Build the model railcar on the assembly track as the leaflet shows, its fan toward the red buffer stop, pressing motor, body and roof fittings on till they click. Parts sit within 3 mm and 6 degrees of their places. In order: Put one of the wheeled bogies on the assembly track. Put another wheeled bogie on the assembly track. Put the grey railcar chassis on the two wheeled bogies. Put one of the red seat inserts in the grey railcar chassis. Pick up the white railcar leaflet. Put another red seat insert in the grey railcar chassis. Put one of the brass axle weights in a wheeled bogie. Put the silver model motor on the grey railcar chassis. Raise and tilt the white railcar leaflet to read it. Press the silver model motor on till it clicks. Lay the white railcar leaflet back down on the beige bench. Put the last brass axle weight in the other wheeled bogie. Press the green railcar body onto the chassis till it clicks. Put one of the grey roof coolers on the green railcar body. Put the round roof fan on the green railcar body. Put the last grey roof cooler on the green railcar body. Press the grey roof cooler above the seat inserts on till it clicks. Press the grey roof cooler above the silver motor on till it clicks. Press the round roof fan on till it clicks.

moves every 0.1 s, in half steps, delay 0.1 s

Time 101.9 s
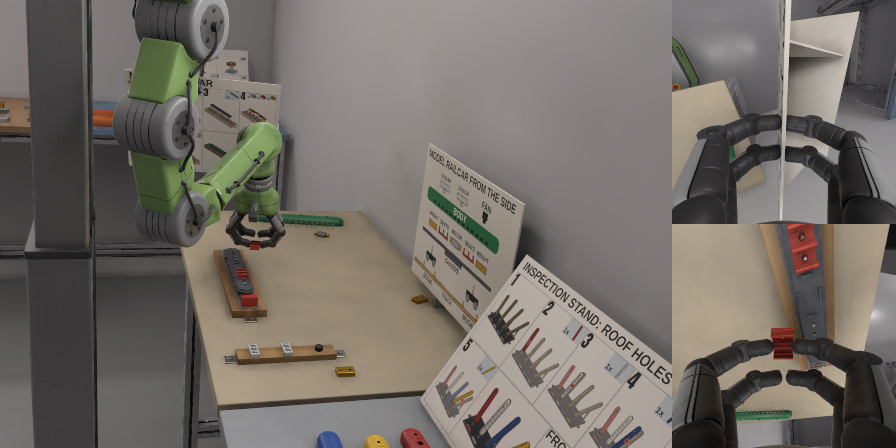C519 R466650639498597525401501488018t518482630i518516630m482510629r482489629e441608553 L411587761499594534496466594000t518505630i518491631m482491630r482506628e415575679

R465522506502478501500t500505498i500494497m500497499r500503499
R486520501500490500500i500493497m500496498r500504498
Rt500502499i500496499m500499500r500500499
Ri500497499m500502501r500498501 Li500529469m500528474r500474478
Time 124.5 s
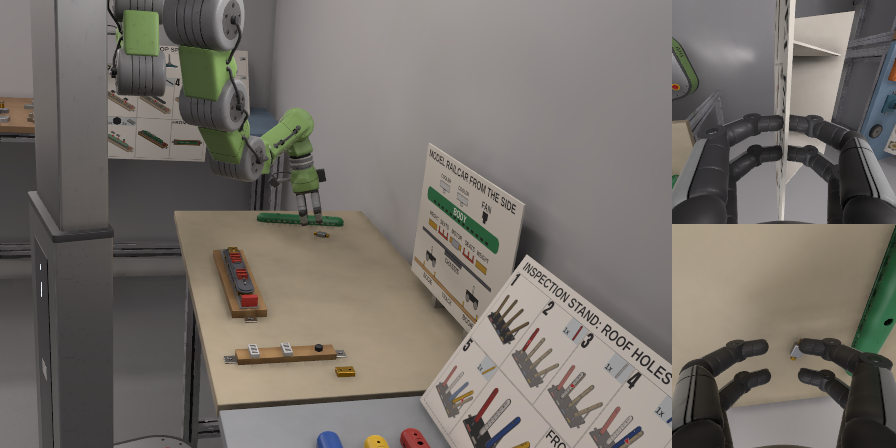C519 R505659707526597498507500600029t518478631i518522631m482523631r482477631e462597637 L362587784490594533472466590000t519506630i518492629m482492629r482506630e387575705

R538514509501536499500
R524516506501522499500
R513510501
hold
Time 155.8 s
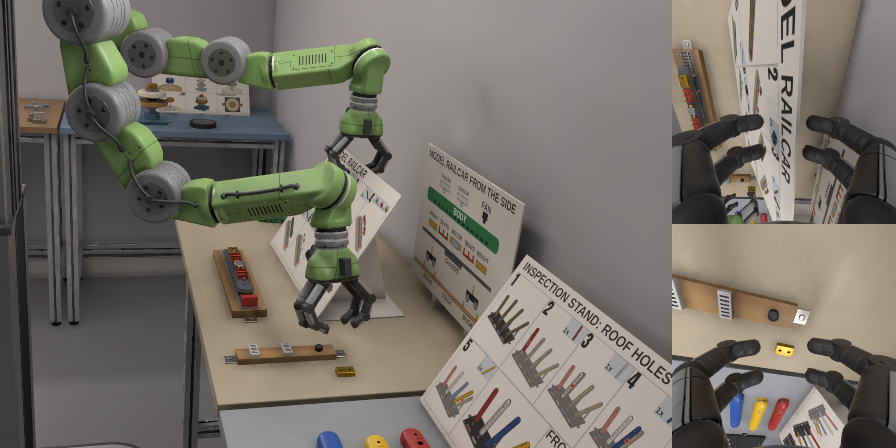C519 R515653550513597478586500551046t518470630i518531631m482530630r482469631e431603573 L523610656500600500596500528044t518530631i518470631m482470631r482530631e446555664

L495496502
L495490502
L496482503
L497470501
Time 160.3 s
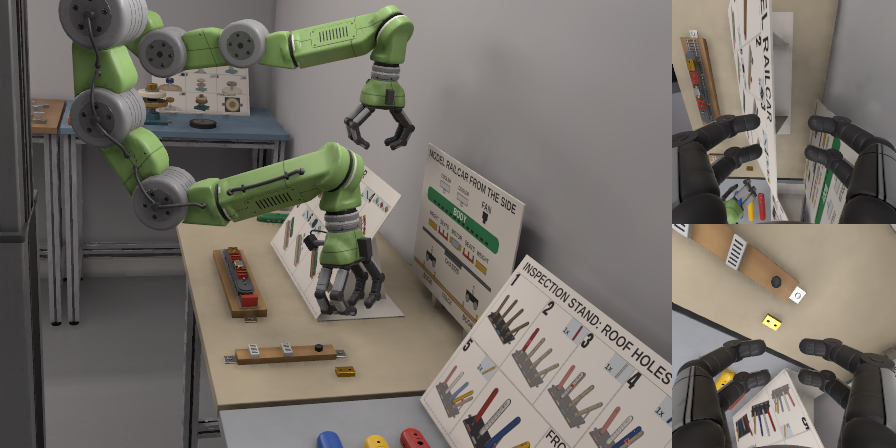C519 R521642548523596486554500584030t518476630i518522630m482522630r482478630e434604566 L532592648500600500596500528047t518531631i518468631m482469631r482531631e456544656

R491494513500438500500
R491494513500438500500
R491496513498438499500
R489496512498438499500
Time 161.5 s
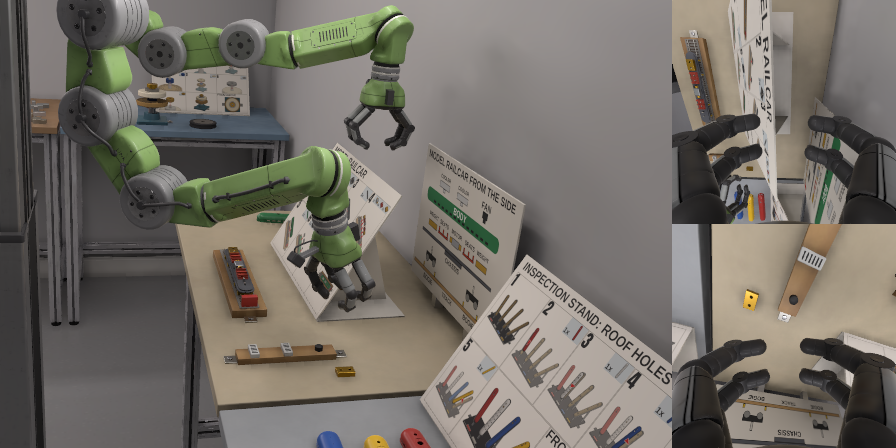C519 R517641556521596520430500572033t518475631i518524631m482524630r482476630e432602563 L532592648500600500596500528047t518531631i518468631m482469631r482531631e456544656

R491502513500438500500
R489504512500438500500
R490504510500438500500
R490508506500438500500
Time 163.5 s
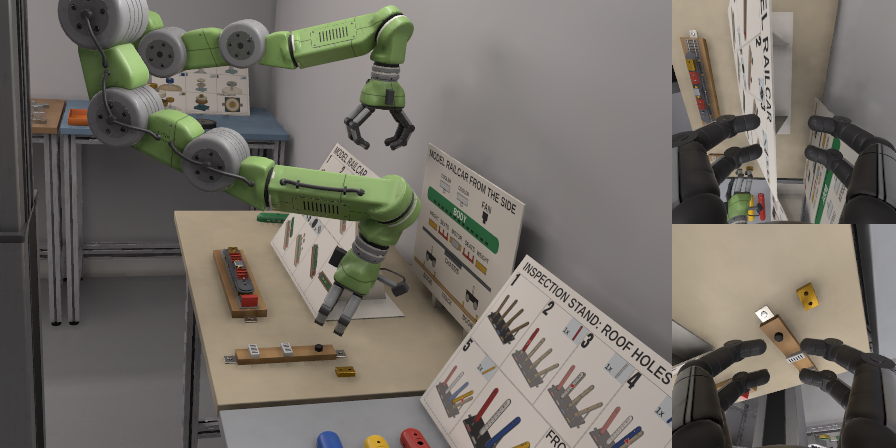C519 R514651550468595504486500401033t518475631i518524631m482524630r482476630e458582560 L532592648500600500596500528047t518531631i518468631m482469631r482531631e456544656

R499512481500462500500
R500526466498478499500
R502538455
R501540464
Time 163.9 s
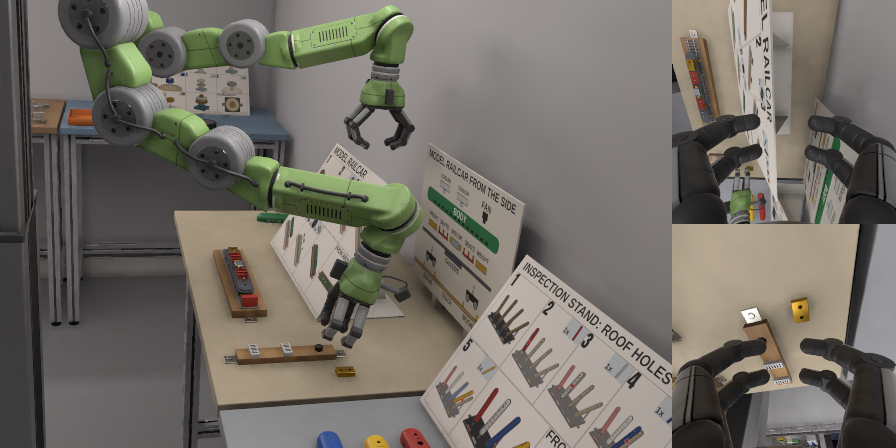C519 R514657543467594498505500400033t518475631i518524631m482524630r482476630e460582559 L532592648500600500596500528047t518531631i518468631m482469631r482531631e456544656

R500530479
R498516492
hold
R496498503
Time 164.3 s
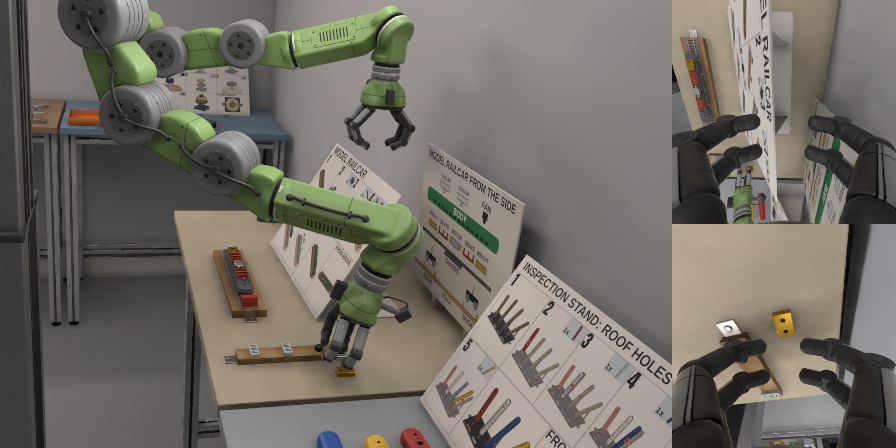C519 R515661540467595498504500400033t518475631i518524631m482524630r482476630e461583557 L532592648500600500596500528047t518531631i518468631m482469631r482531631e456544656

hold
hold
hold
hold
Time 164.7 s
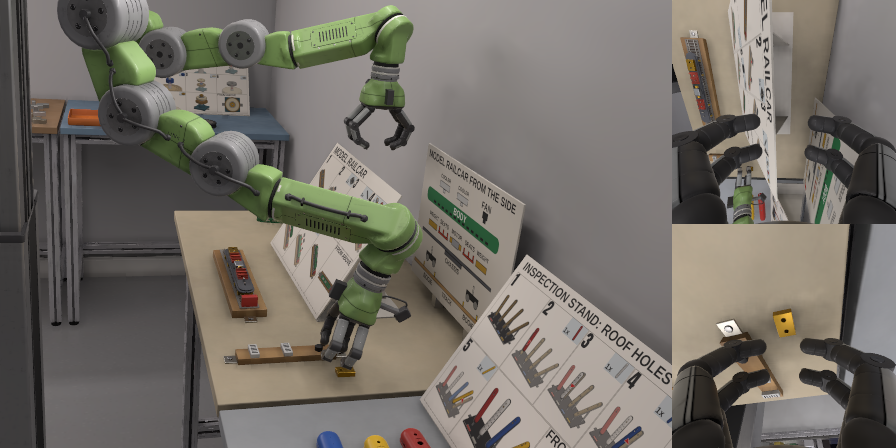C519 R515661540468595498504499400033t518475631i518524631m482524630r482476630e461583557 L532592648500600500596500528047t518531631i518468631m482469631r482531631e456544656

hold
R495496504
hold
hold
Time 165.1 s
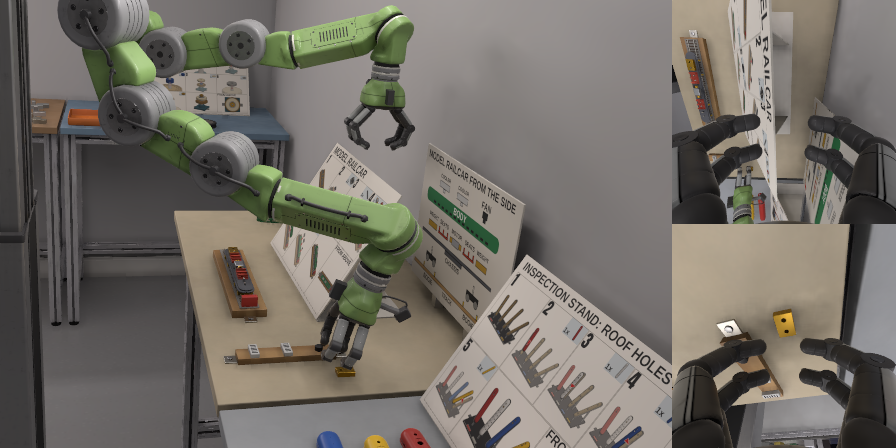C519 R514661541468595498504499400033t518475631i518524631m482524630r482476630e461583558 L532592648500600500596500528047t518531631i518468631m482469631r482531631e456544656

hold
R497496501
hold
R500502500
R503510499
R505518498
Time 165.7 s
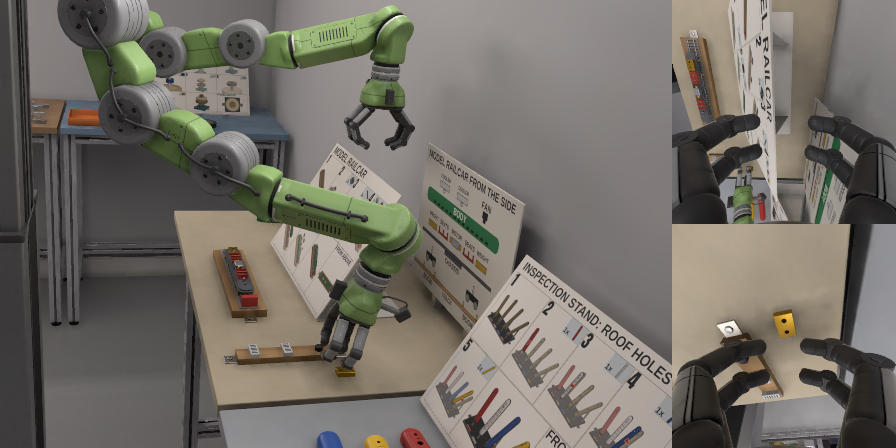C519 R515662541468595498504499400033t518475631i518524631m482524630r482476630e462583557 L532592648500600500596500528047t518531631i518468631m482469631r482531631e456544656

R504524497502500501500
R501524498
R497520501
R496512503
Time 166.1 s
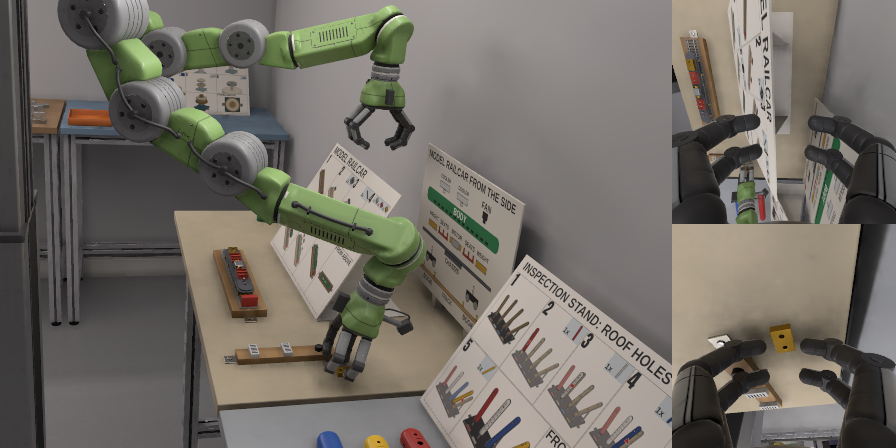C519 R516668540467594499504500400033t518475631i518524631m482524630r482476630e465583556 L532592648500600500596500528047t518531631i518468631m482469631r482531631e456544656

L495498502
R496498503
hold
hold
Rt500506500i500495500m500495500r500505500
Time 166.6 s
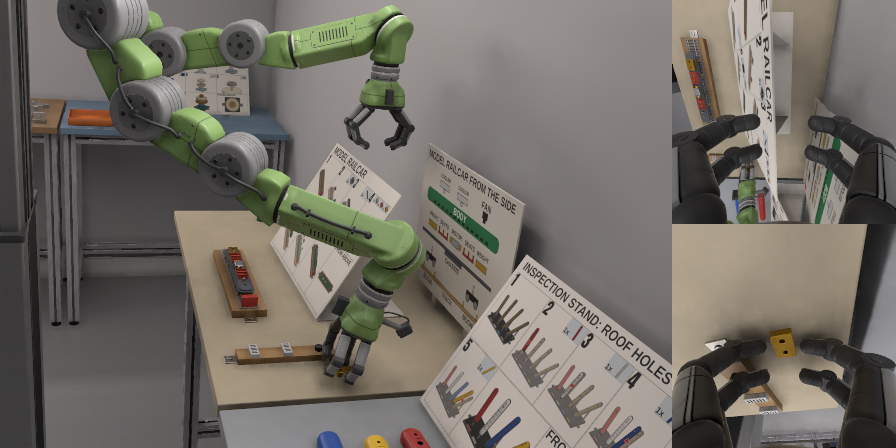C519 R516668540467594499504500400032t518476631i518524630m482524630r482476630e465583556 L532592648500600500596500528047t518531631i518468631m482469631r482531631e456544656

Ri500490500m500490500r500510500
Ri500495500m500495500r500505500
Rt500502500i500495500m500495500r500505500
Rt500502500i500500501m500497500r500503500
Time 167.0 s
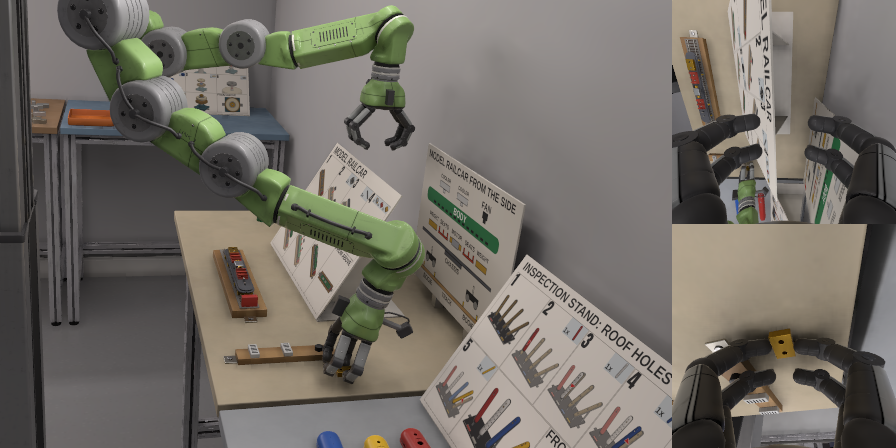C519 R516668540467594499504500400020t518481631i518517630m482517630r482483630e465583556 L532592648500600500596500528047t518531631i518468631m482469631r482531631e456544656

Rt500499499i500497499m500498499r500503499
Rt500502498i500493497m500494497r500506497
Rt500505496i500488493m500490494r500510494
R497488501t500505497i500491495m500493496r500507496
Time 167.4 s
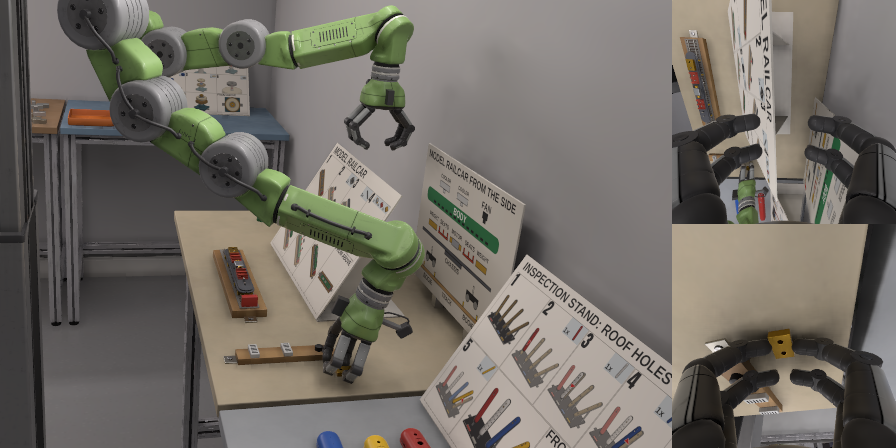C519 R516668540467594499504500400017t518481630i518515630m482510627r482490627e465583556 L532592648500600500596500528047t518531631i518468631m482469631r482531631e456544656

R497472501t500505499i500493498m500497500r500503500
R496448503t500504499i500494498m500501502r500499502
R495426504t500504499i500493498
R498408508i500492496m500499500r500501500
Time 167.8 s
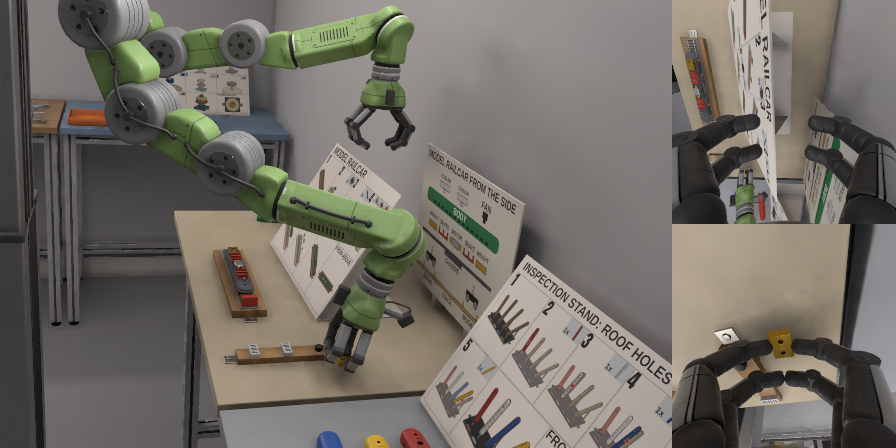C519 R516659540468595499504500400017t518482630i518515631m482508627r482492628e462582557 L532592648500600500596500528047t518531631i518468631m482469631r482531631e456544656

R502394513m500499500
R503396520499508502500i500493497m500500501r500500501
R504410525499524502500t500503499i500494497m500501501r500498501
R506430526501542503500t500502499i500495498m500502501
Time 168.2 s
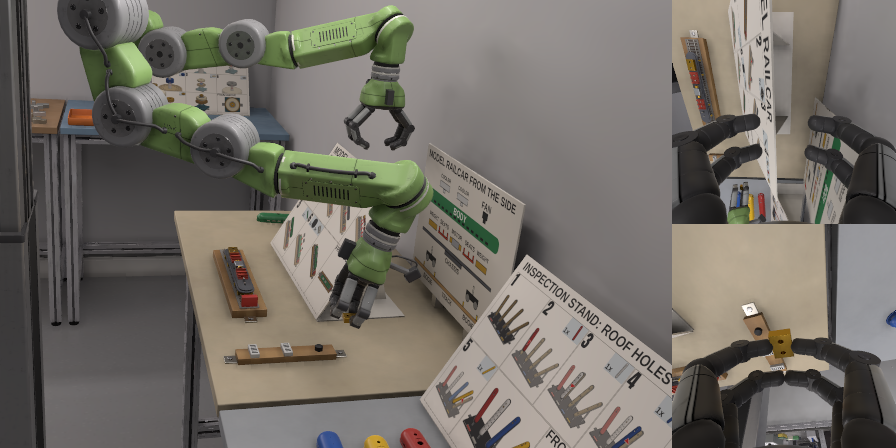C519 R517639544468595501497500400017t518482630i518515631m482508628r482492628e461574558 L532592648500600500596500528047t518531631i518468631m482469631r482531631e456544656

R508444527501556503500i500496498m500503501r500497501
R509456530501562503500t500501499i500497498
R509466534502562501500t500501500m500502501r500498501
R508476539500562500500t500502499i500496498r500499500
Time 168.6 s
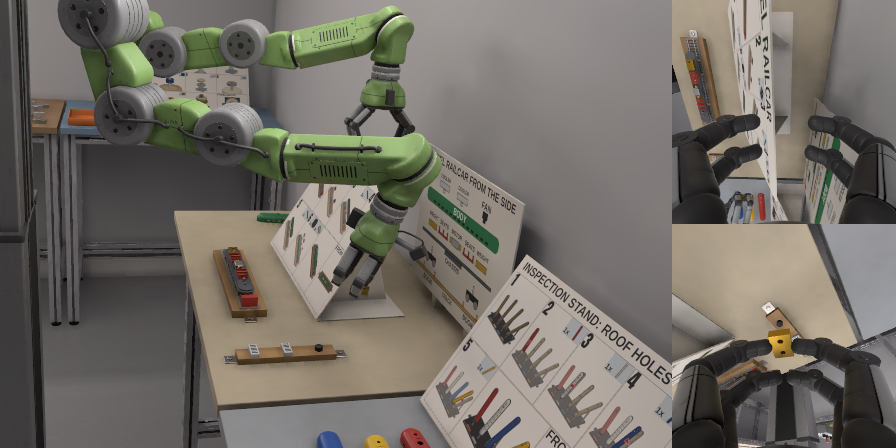C519 R520630550471595514456500410018t518481631i518515630m482511629r482490629e462571557 L532592648500600500596500528047t518531631i518468631m482469631r482531631e456544656

R506486542500562500500t500503499m500499500r500501500
R506492547500562500500
R508496548500564500500t500504498i500494497m500498499r500502499
R506498547500564500500t500505498i500493497m500498499r500502499
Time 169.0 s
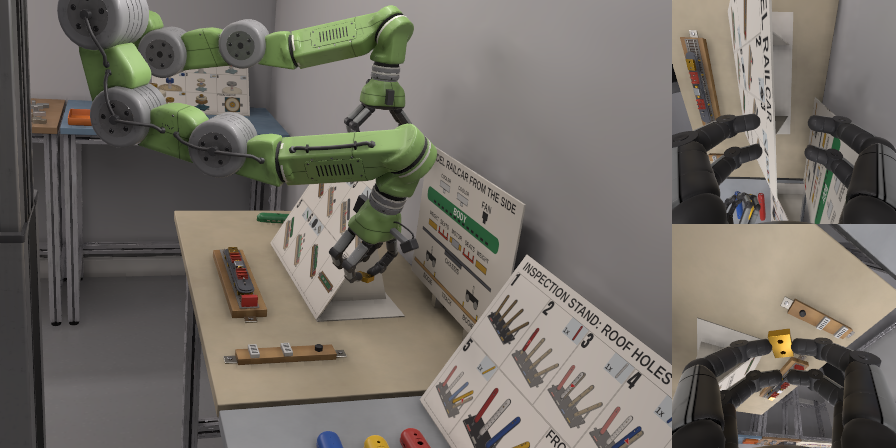C519 R522628560480595525421499439018t518481631i518515630m482510629r482490629e459578559 L532592648500600500596500528047t518531631i518468631m482469631r482531631e456544656

R503498545503562499500t500506498i500491497m500496499r500504499
R497498546503562499500t500506498m500496499r500504499
R495498547500562500500m500498499r500502499
R494496549500564500500t500504499i500493497m500501501r500499501
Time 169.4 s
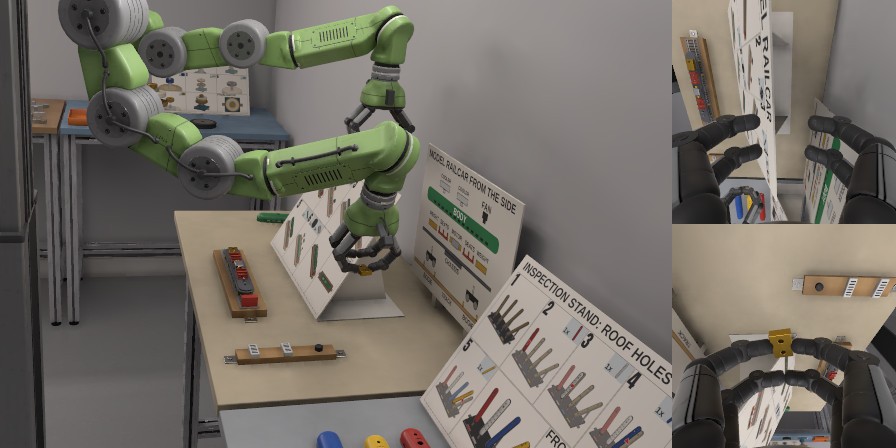C519 R523628569493595532402500480017t518482631i518515631m482507628r482493628e453589562 L532592648500600500596500528047t518531631i518468631m482469631r482531631e456544656

R491496550500564500500t500503499i500494497m500502501r500498501
R488496551500564500500i500495497m500502501r500498501
R487496548500562500500t500503499m500502501r500498501
R486498547502562501500t500502499i500495498m500502501r500498501
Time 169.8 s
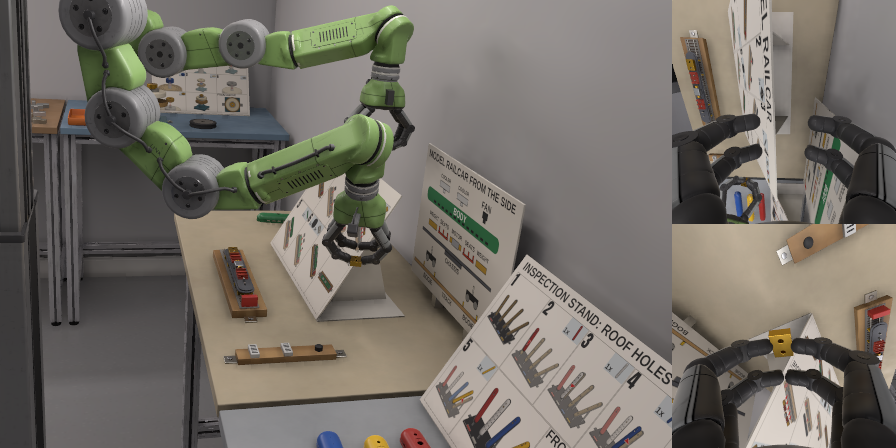C519 R522628579508595531403500525017t518482631i518515631m482509629r482491629e446599566 L532592648500600500596500528047t518531631i518468631m482469631r482531631e456544656

R481498547502564501500i500496498
R478498548500564500500
R478498548500564500500m500501500r500499500
R477498547500564500500
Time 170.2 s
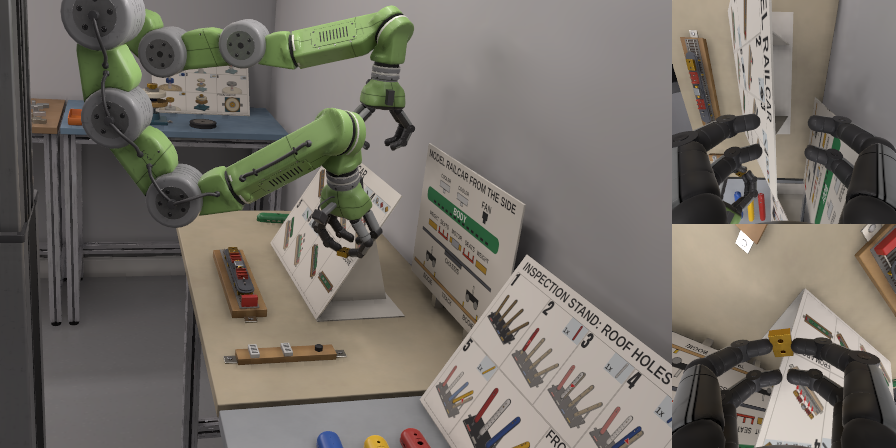C519 R519628589521595524424500565018t518481632i518515631m482510630r482490630e437604570 L532592648500600500596500528047t518531631i518468631m482469631r482531631e456544656

R475500546502562501500
R473502545502562501500
R471504544500564500500
R470504543500564500500
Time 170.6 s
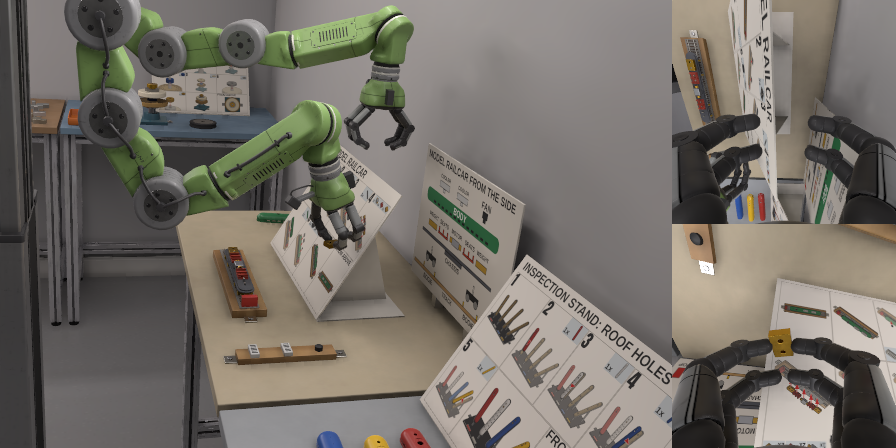C519 R514629598530595513461500592018t518481631i518515631m482511630r482489630e430607574 L532592648500600500596500528047t518531631i518468631m482469631r482531631e456544656

R469506540500562500500
R466508536500562500500
R465510535500562500500
R462512532500564500500
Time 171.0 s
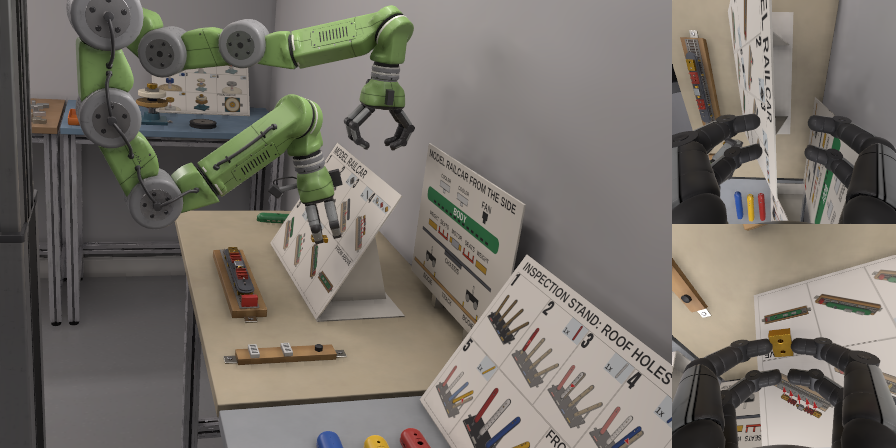C519 R508631605532595498505500600018t518481632i518515631m482511630r482489630e426608578 L532592648500600500596500528047t518531631i518468631m482469631r482531631e456544656

R461514529502564501500
R461516526502562501500
R460516524500562500500
R458518518499562502500
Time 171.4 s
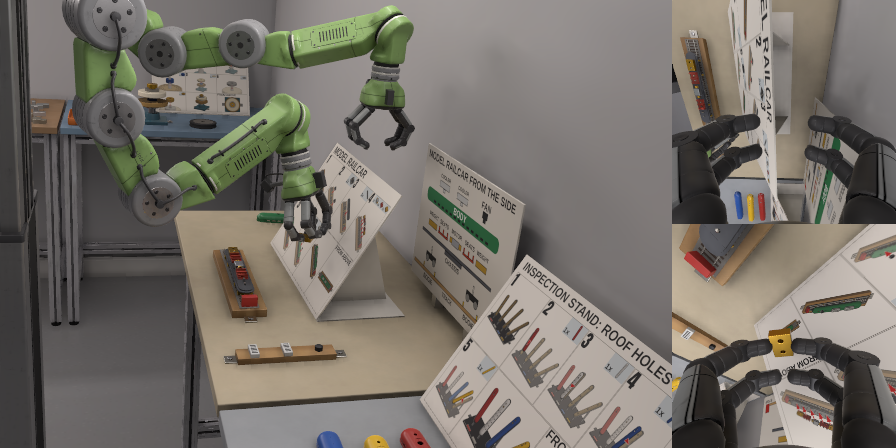C519 R500634610528595484549500587018t518481632i518515631m482511630r482489630e424608581 L532592648500600500596500528047t518531631i518468631m482469631r482531631e456544656

R458518518499564502500
R461520517500562500500
R464520516500558500500
R467522514502548501500
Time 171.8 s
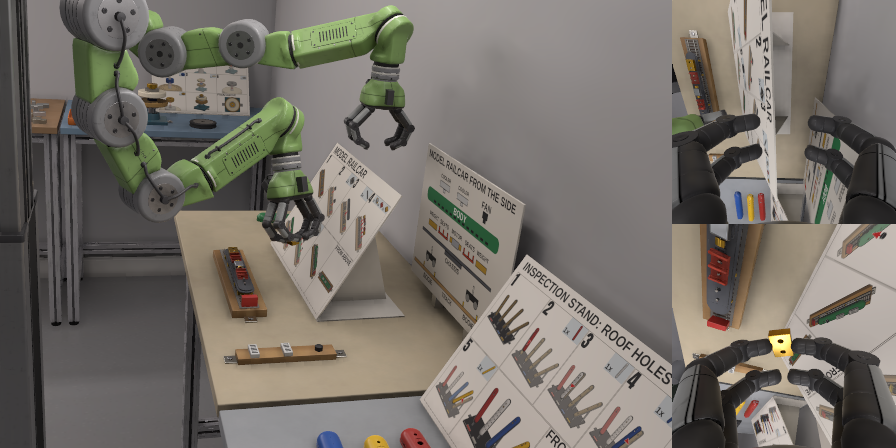C519 R492639614519594473582500557018t518481632i518515631m482511630r482489630e425607584 L532592648500600500596500528047t518531631i518468631m482469631r482531631e456544656

R471522511502536501500
R480518507500522500500
R489508503
hold
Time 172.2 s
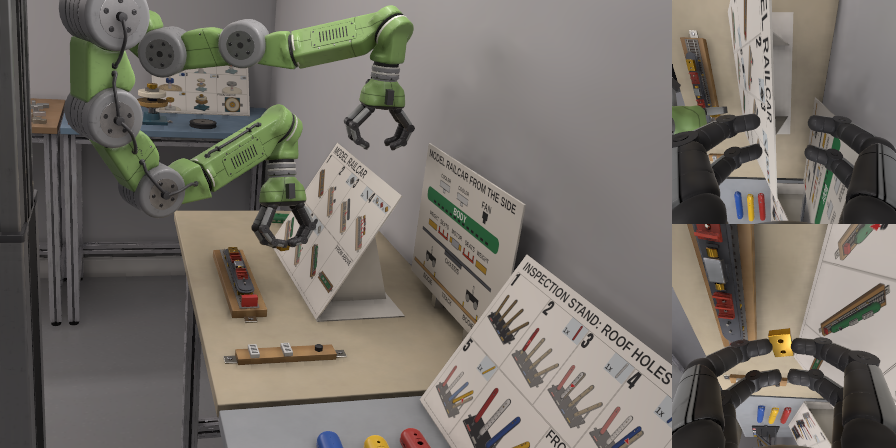C519 R488642615513594470591500541018t518481632i518515631m482511630r482489630e424606585 L532592648500600500596500528047t518531631i518468631m482469631r482531631e456544656

hold
R498498499
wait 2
R498498499
hold
R498498499
hold
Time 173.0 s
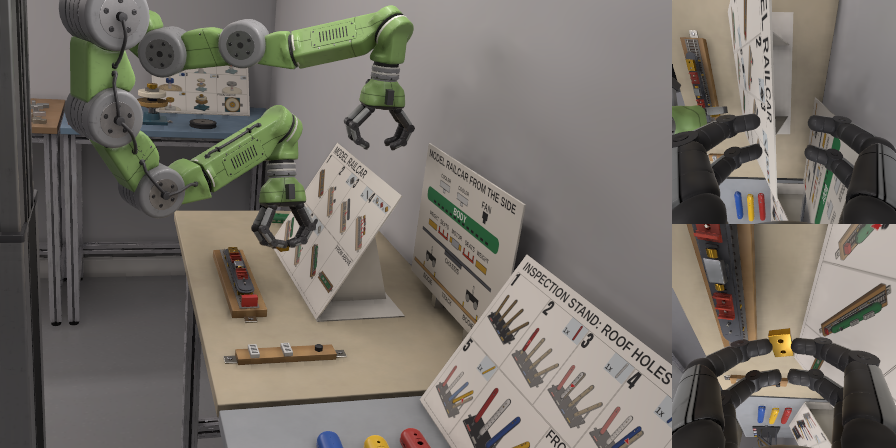C519 R488643615513595470591500542018t518481632i518515631m482511630r482489630e424606584 L532592648500600500596500528047t518531631i518468631m482469631r482531631e456544656

hold
B498503495
B492513482
B483526464
R491496504 B476539448
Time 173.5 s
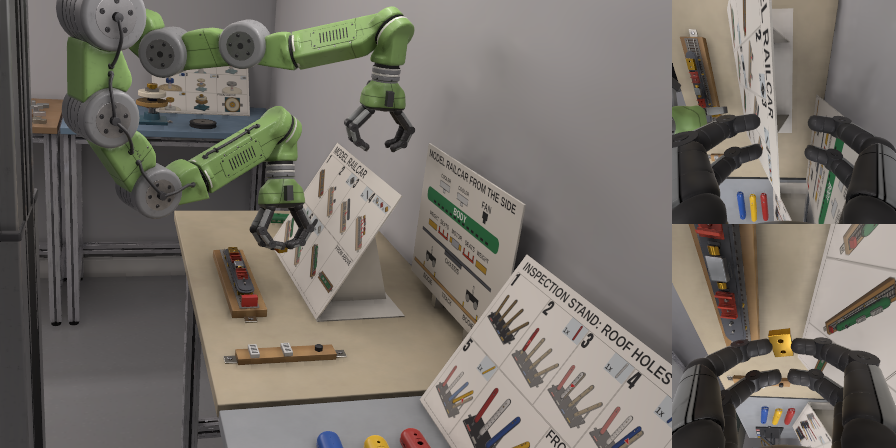C519 R485643612511595470593501537018t518481632i518515631m482511630r482489630e418606586 L531593643499600500597501523047t518531631i518468631m482469631r482531631e454544656

B472546440
B472547438
B474542444
B480532457
